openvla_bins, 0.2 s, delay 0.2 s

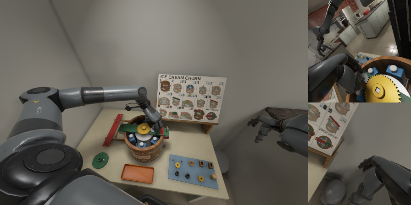R 534 155 546, 0 74 68, 39 -62 68, 88, tips 17 -6 123, 28 99 125, 6 99 125, -13 40 67. L -4 147 609, 4 79 61, -81 -33 49, 23, tips 17 -27 124, 25 -67 125, 6 -67 124, -13 -41 63. Base. Camera 747, 0 -74 -67

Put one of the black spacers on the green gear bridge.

111 132 123 128 113 114 150 128 133 128 128 123 128 128 123 128 128 128 128 127 109 113 128 123 123 57 128 128 128 128 128 128 128 128 128 128 128 128 128 128 128
